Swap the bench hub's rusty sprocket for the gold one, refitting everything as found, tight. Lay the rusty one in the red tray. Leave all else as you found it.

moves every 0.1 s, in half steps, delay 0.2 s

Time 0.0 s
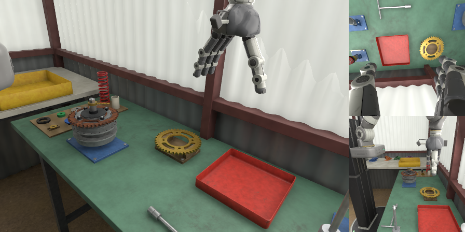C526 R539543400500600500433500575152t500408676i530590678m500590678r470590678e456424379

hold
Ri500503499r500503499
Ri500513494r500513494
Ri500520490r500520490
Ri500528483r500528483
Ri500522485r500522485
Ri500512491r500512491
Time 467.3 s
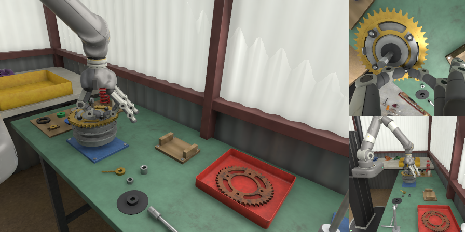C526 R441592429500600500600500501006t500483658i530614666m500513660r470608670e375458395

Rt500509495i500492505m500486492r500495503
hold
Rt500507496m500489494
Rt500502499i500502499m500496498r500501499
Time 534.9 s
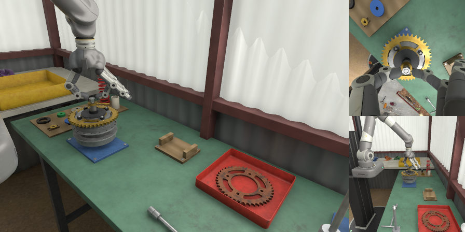C526 R430579439501600500598500519021t500477658i530620661m500521661r470625657e383449377

R500500500500398500500
R498500499500396500500i500505496
R500500500499396502500i500503497e509500495
R498500499499400502500
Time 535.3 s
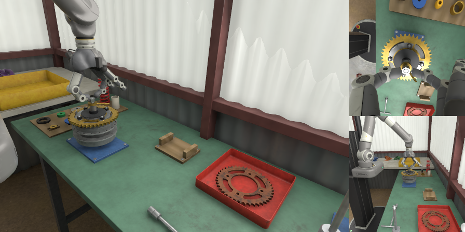C526 R430579439500600500546500589021t500477658i530622660m500521661r470625657e388448375

R497500501500402500500
R500500500500402500500
R501500498500402500500
R498500499500402500500
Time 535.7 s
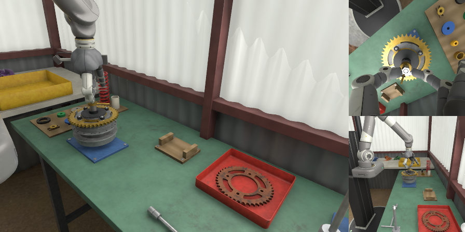C526 R430579439500600500470500595021t500477658i530624657m500521661r470625657e390447374

R498500499500402500500
R501500498500402500500
R501500498500402500500
R499500497500428500500
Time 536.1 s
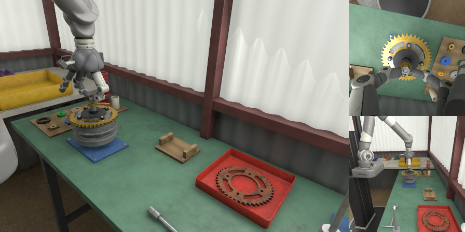C526 R429579439500600500412500548021t500477658i530625657m500521661r470625657e393447372

R498500499500468500500
hold
hold
Rm500499499
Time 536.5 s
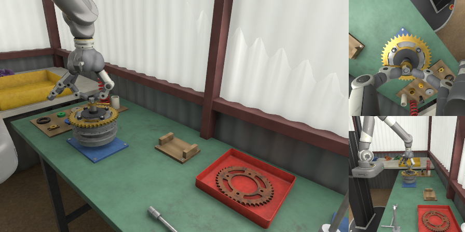C526 R429579438500600500400500497021t500477658i530625657m500521661r470625657e394447371

Rt500505500m500494499
R503500499500502500500
Rm500495500
R500500500500510500500t500498500m500496500e493500506
R498500499500544500500m500499500e491500507
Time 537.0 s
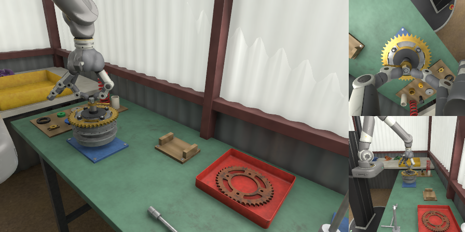C526 R430579438500600500400500498014t500480658i530625657m500517660r470625657e394447371

R499500502500580500500t500502499i500498502m500496498r500499501
R502500501500596500500i500494505m500496497r500496503
R502500501500598500500t500505498i500493506m500494497r500494505
R502500501500598500500t500505498i500492506m500492497r500494505
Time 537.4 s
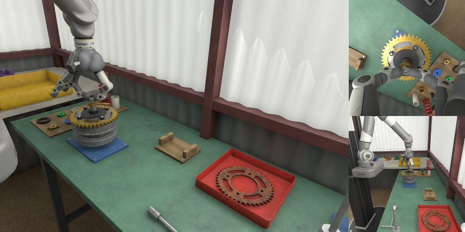C526 R429579439500600500405500531014t500478658i530625657m500515660r470625657e393447372

R502500501500600500500i500492506m500491496r500492506
R502500501500600500500t500506497i500492506r500492506e486504507
R502500501500598500500t500507497i500492505m500490495r500492506
R502500501500598500500i500493504m500489494r500492505
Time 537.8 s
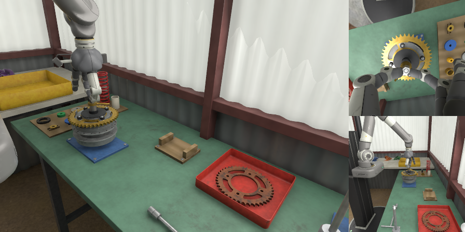C526 R430579439500600500453500588013t500479658i530616664m500516660r470618663e391447373

R502500501502602501500t500508496i500494504m500488494r500494504
R503500499501604498500i500494503r500495503e484502508
R501500498500604500500t500509495i500494503m500487493r500494503
R501500498500604500500i500494503m500486492
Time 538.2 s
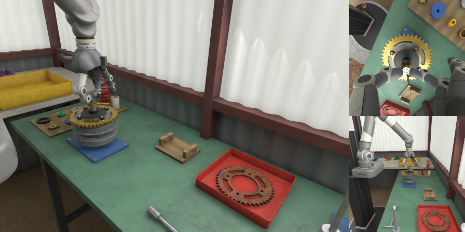C526 R430579439500600500518500598013t500479658i530607670m500516660r470609669e389448375

R501500498500602500500t500510495i500496502m500485492r500494503
R501500498500602500500i500496502r500494503e476506512
R501500498500604500500i500496502r500494503
R501502498501604498500
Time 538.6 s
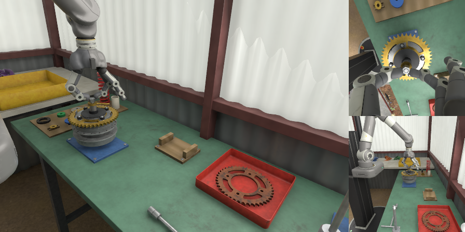C526 R430579439500600500589500546013t500479658i530600674m500516660r470602673e385448377

R501502498501604498500
R500502500498602499500i500498501r500498501e460514523
R500502500498602499500
R498502499500604500500e449520529
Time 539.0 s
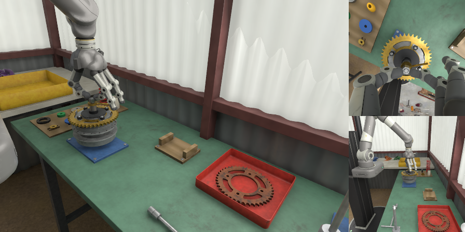C526 R430579438500600501595500468013t500479659i530596675m500516660r470596676e379450379

R498502499500604500500
R498502499498604499500
R498502499498604499500
R500502500500602500500
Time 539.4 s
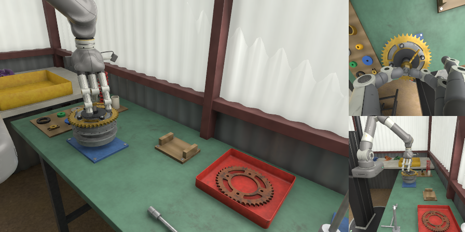C526 R430579438500600500543500410013t500479659i530595676m500516661r470595676e368454385

R500502500500602500500
R500502500500576500500
R500502500500532500500
hold
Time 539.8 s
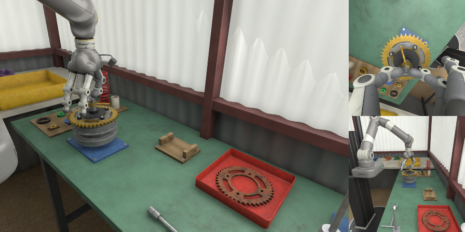C526 R430579438500600500465500406013t500479659i530595676m500516661r470595676e354464394

hold
Rt500507496m500489494
Rt500502499m500497499
Rt500499500m500501500
